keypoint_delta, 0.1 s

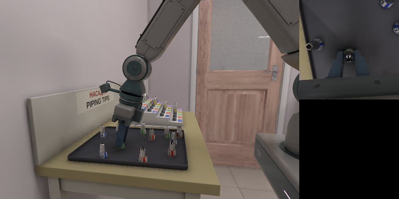R -89 203 478, -25 97 4, 18 0 98, 20. Camera 233, 0 16 99, 100 1 0

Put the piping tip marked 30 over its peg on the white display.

R501478504501501505500501496
